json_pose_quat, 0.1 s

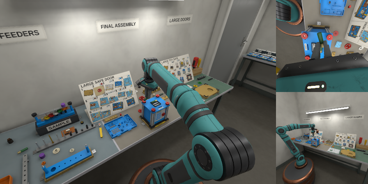R 379 -176 229, 2 1 -100, 100 7 2, 12. Base. Camera -91 412 771, 57 -60 -56, -72 -69 1
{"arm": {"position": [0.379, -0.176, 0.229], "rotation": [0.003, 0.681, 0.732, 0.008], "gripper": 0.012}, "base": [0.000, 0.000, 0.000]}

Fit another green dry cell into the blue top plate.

{"arm": {"position": [0.341, -0.219, 0.215], "rotation": [0.004, 0.751, 0.661, 0.001], "gripper": 0.000}}
